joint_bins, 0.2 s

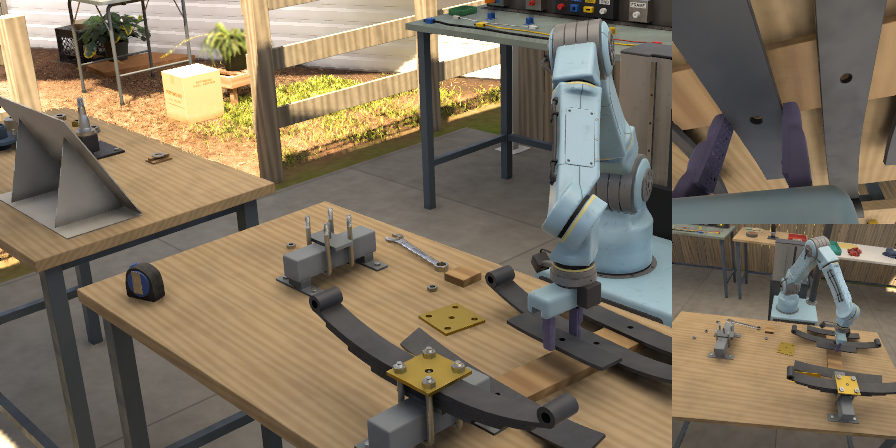R joints -18 34 15 99 -26 56 -62, 518 251 63, 0 1 -100, -100 9 0, 44. Torso joints 475. Camera 1645 1115 824, -57 -73 -37, -77 64 -7

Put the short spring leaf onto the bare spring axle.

129 126 128 127 128 131 126 121 128
